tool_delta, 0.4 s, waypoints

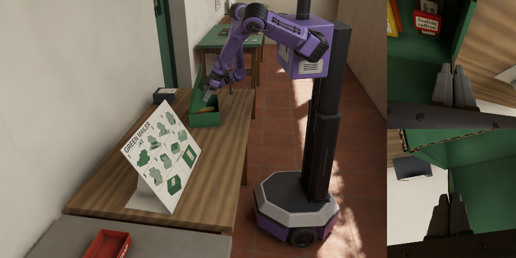R 17 640 1677, -95 31 6, -6 -1 -100, 6. L 12 619 1450, -47 88 0, 1 1 -100, 7. Base. Camera 781, -4 48 88, 100 8 0

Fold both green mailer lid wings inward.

R516501499499484500494 L517500508502486500519 B500500500
